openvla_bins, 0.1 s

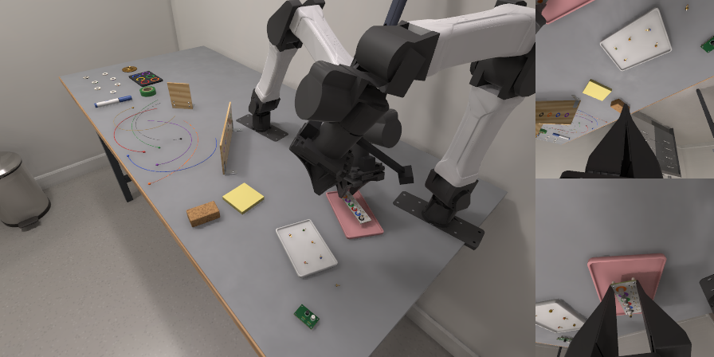R 196 34 733, 12 92 36, 94 -22 27, 29. L 96 21 532, -42 56 72, -37 62 -69, 0. Camera 533, 1 -76 -65

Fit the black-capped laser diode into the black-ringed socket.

128 130 129 128 127 127 64 128 128 128 128 128 128 0
